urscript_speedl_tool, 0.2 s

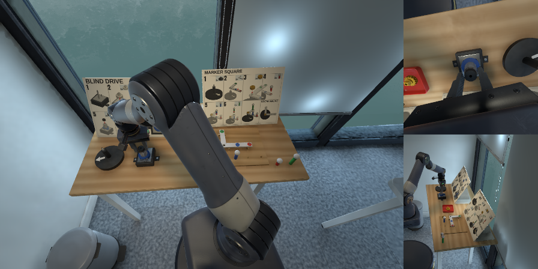R -267 619 406, -1 100 1, -98 -1 -21, 34. Head -14 52. Camera 719, 0 79 61, 100 0 0

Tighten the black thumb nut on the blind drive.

speedl(in_tool([-0.003, -0.001, 0.004, 0.00, 0.03, -2.10]), a=5)
rq_move(176)
set_head([0.00, 0.00])
